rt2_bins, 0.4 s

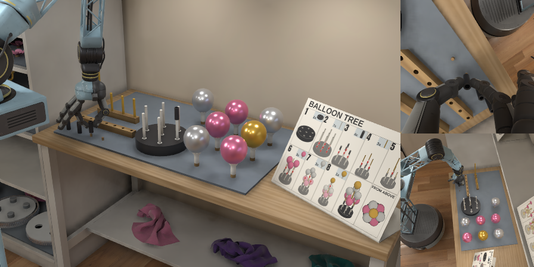R 561 248 68, -7 4 -100, -87 50 8, 9, tips 0 -18 175, 30 112 167, 0 15 178, -30 114 165. Camera -535 -1323 910, 67 61 -43, 68 -74 0

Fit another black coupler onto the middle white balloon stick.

0 149 90 169 128 128 128 255 128 128 128 128 125 130 128 128 128 128 120 133
